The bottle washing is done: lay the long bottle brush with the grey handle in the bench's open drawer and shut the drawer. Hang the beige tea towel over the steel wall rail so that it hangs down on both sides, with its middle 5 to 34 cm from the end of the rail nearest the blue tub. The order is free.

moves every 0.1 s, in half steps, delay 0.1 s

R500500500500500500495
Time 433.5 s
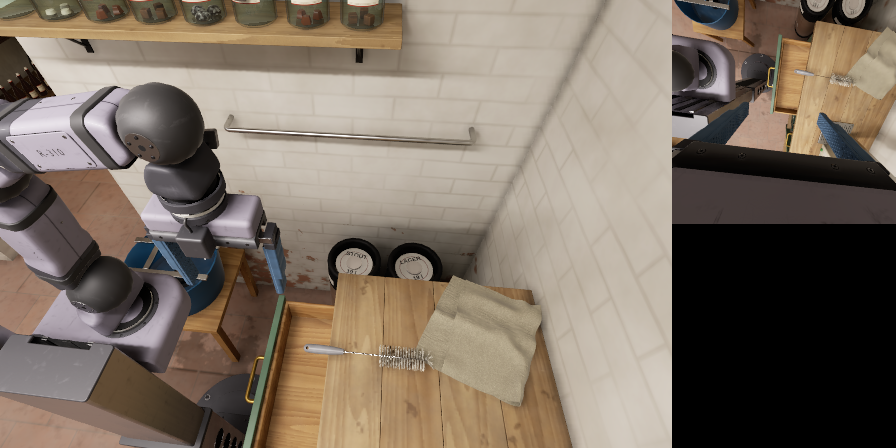C551 R459619317500600500599500489128e388571332

R506520504500510500500
R515550509500526500491
R526580515500542500500
R532602519500554500491
R535614522500560500500
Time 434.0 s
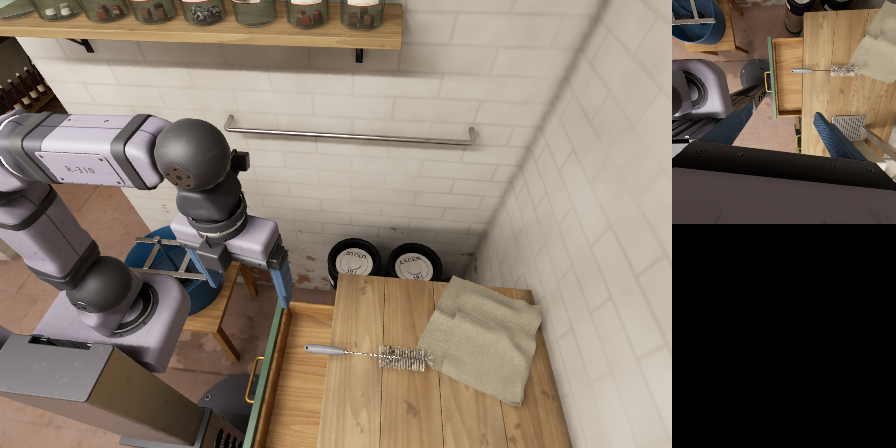C551 R464635320499600500592500460105e389571333

R535616522502562499492
R535616522501562497500
R535616520499562498491
R535616522500562500500
R537616521502562499491
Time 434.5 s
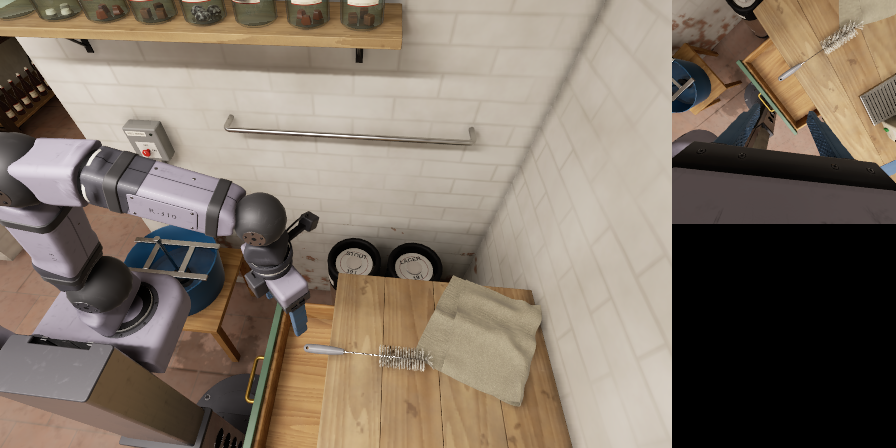C551 R474671327499600500548500412079e401573332

R535616522501562497500
R535616520499562498493
R535616520499558498500
R532616519501554497500
R525614513501542497500
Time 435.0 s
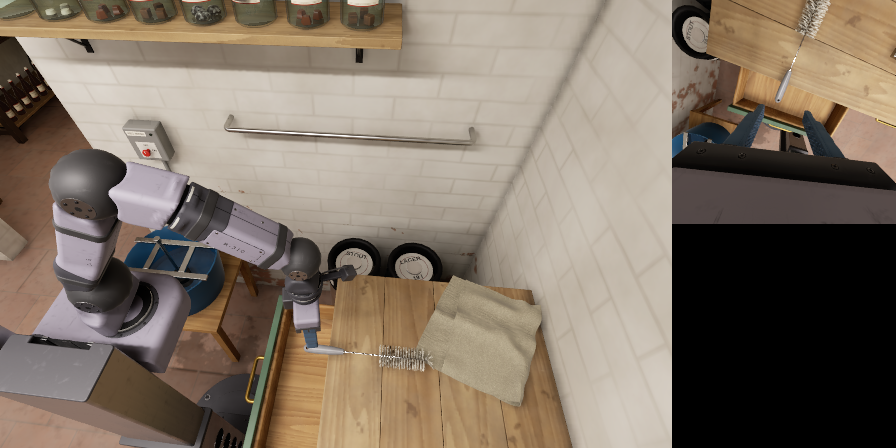C551 R483704332499600500496500400072e422582333

R517610508499526498500
R509592505500512500500
R503568503502504499497
R502540499501502497497
R499516498
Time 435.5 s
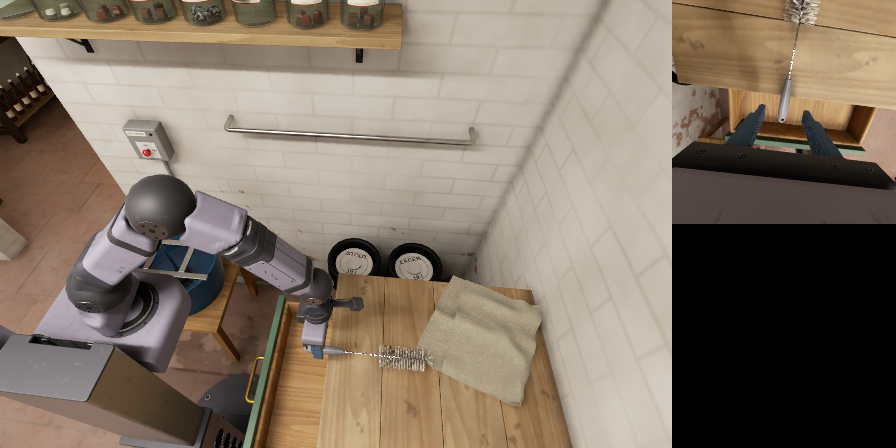C551 R484723333500600500486500401069e436592333

hold
hold
hold
hold
R499520498500498500500
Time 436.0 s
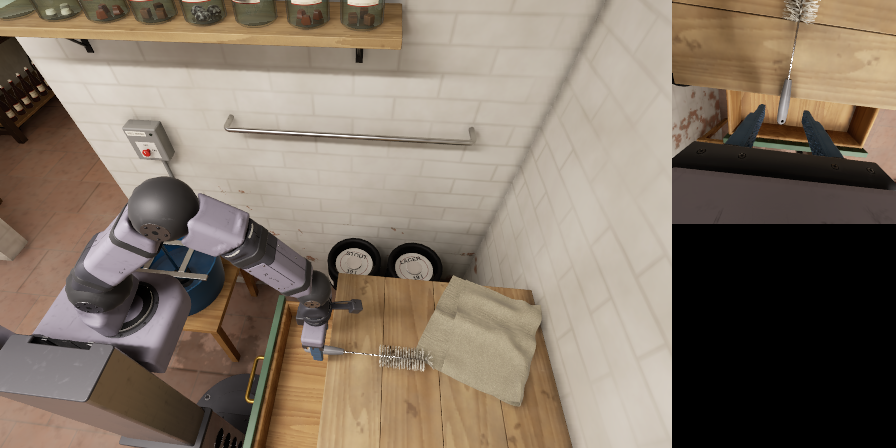C551 R484723333500600500486500401069e436592333

R499542498500498500489
R501556497
R502558499500498500486
R500550500
R500536500
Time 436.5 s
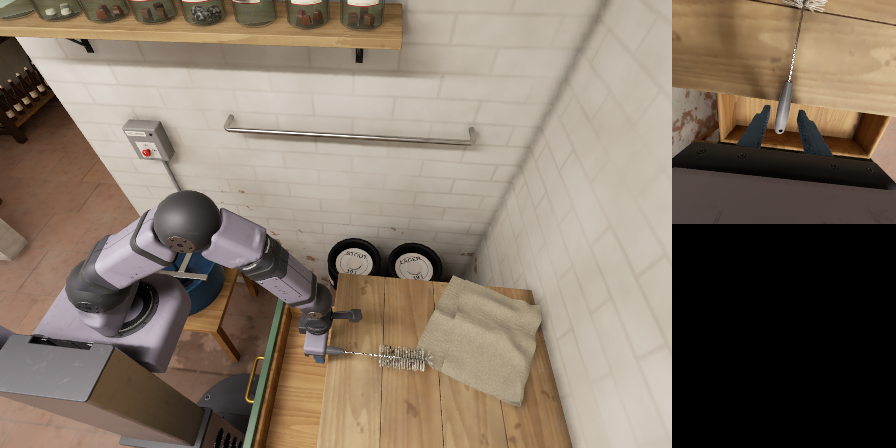C551 R484737332500600500488500401051e443601333

R500518500
R500506500
hold
R498500501500500500460
R500500500500500500460
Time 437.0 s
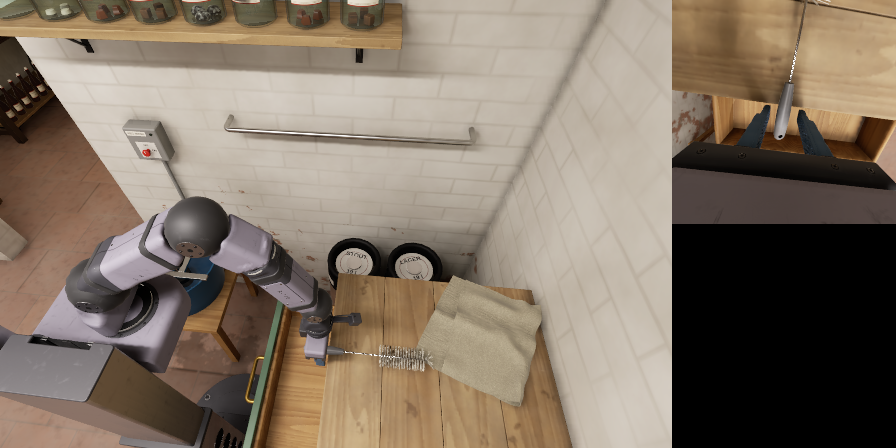C551 R484739332500600500488500401034e445602333

R500500500500500500467
hold
hold
hold
R500470500
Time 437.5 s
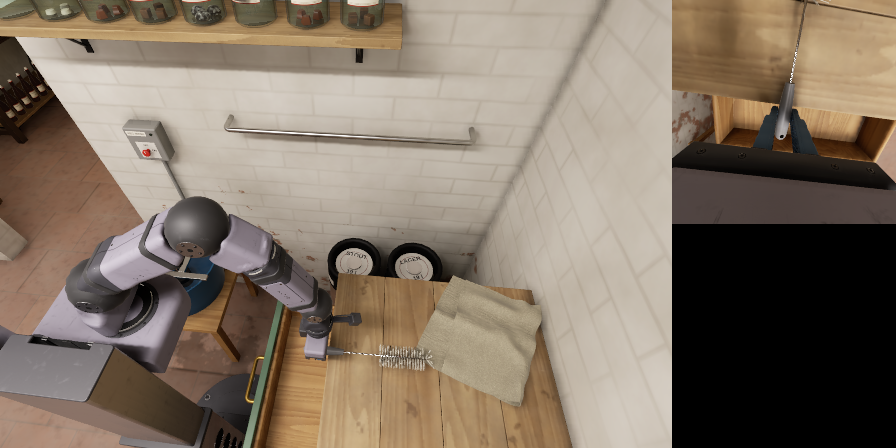C551 R484738332500600500488500401024e445602333

R498440501500504500500
R493424505500516500500
R485430511500532500500
R481458517500550500500
R475490522500564500500
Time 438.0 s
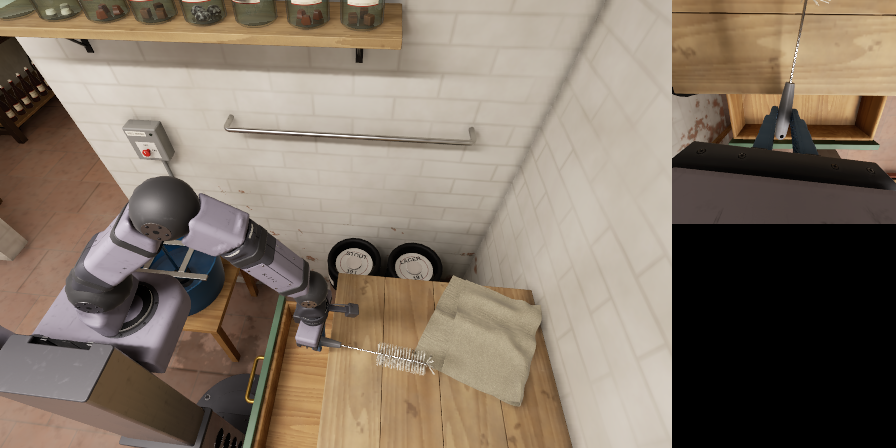C551 R481723335500600500465500406024e435591334

R474506524500568500500
R475508524500570500500
R475510524500570500500
R474510524503570501500
R474510524502570499500
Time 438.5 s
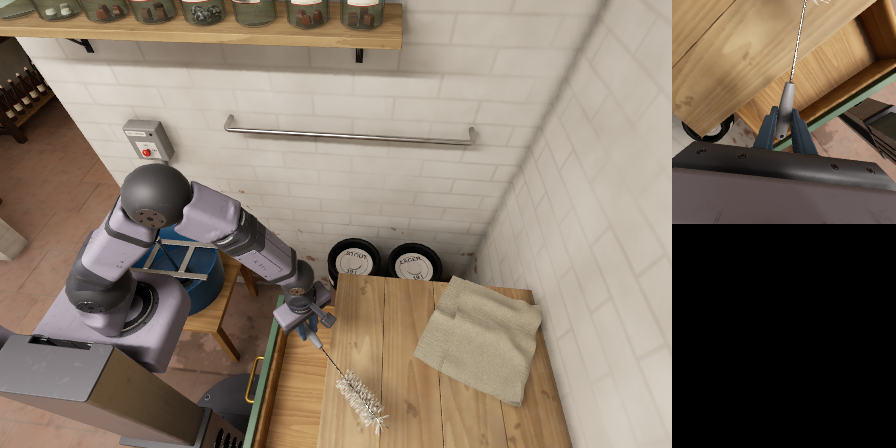C551 R474725341500600500414500448024e433590338

R473510523500570500500
R475508522500564500500
R476508521500558500500
R483506516500544500500
R487504510500532500500
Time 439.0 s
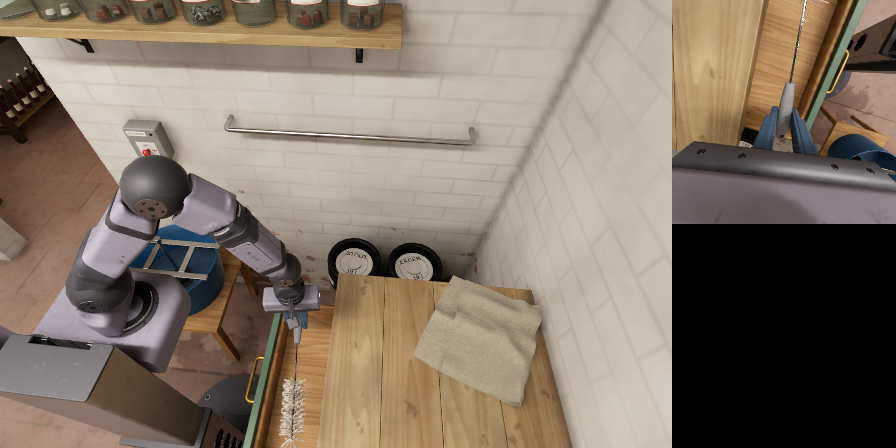C551 R467728347500600500400500503024e432589341

R496502506500518500500
hold
hold
R499500498
R499504498
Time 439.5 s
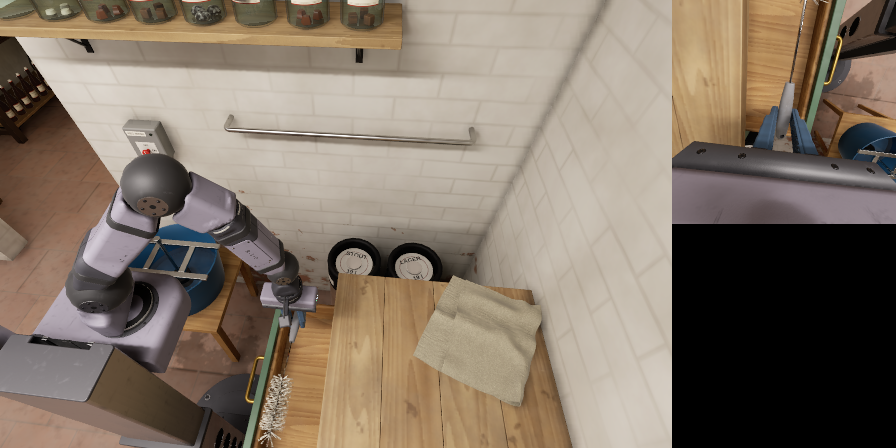C551 R467728348500600500401500511024e432589342

R500530500
R500560500
R501590502
R503608501
R500614500
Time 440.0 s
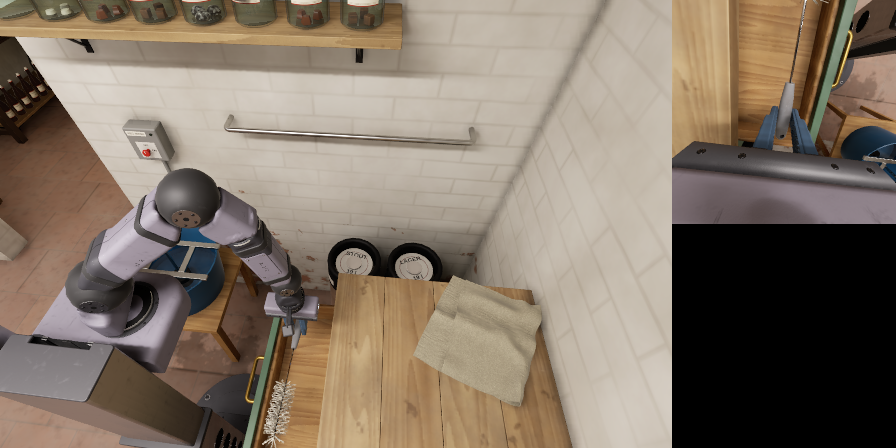C551 R467747348499600500401499511024e444603344

R499610498
R500592500
R500576500
R500560500
R500544500500502500527
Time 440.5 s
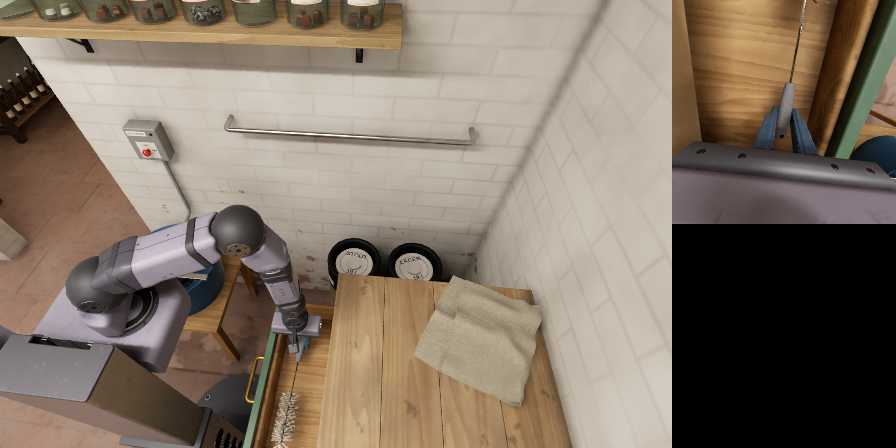C551 R467772348500600500401500511028e454624346

R502522499
R499506498
hold
hold
hold
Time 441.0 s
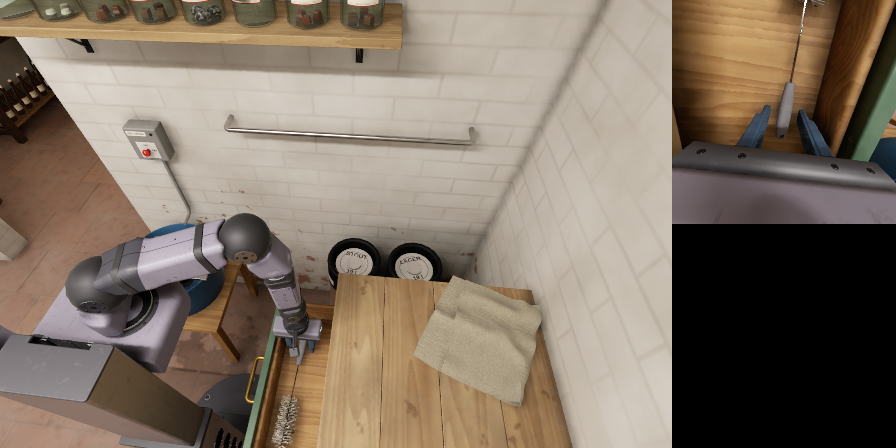C551 R467774348500600500401500512051e455627346

hold
R500466500500500500497
R500430500
R500402500500500500486
R496388500500500500469
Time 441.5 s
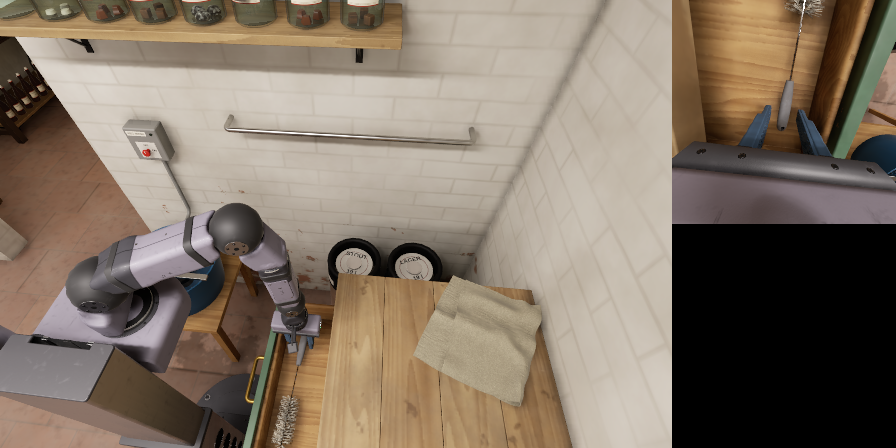C551 R467757348500600500401500512020e451615345

R476390504
R447402508501498502492
R413440509
R391484510498500501493
R395532510
